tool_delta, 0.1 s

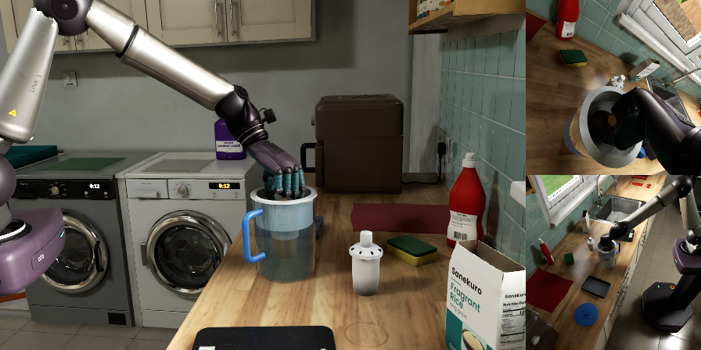R 33 286 903, 0 100 0, 82 0 -57, 25, tips 15 19 124, 15 75 125, 6 44 74, -10 40 66, -21 39 60. Base. Camera 438, -1 24 97, 100 4 0

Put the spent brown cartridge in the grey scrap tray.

R500500503500500500501t500500500i500500500m500500500r500500500l500500500
